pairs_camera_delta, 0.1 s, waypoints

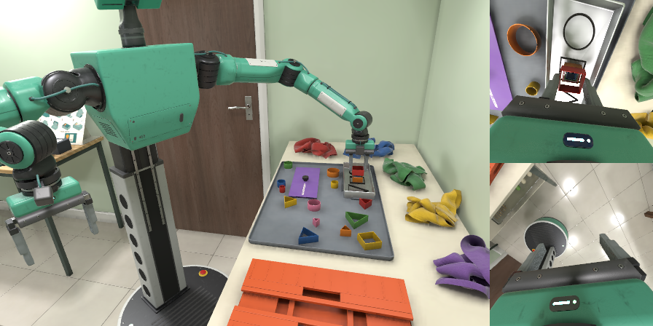R -364 158 610, 7 92 39, -68 33 -65, 110. L 488 21 1315, 8 92 38, 96 4 -28, 47. Base. Camera 640, -7 -92 -39

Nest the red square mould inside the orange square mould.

R: position x=+0 y=+0 z=+0 rotation rx=+0.0 ry=+0.0 rz=-0.1 | L: position x=+1 y=+10 z=+4 grip=-2 | base forward=+0 left=+0 turn_left=-0.1
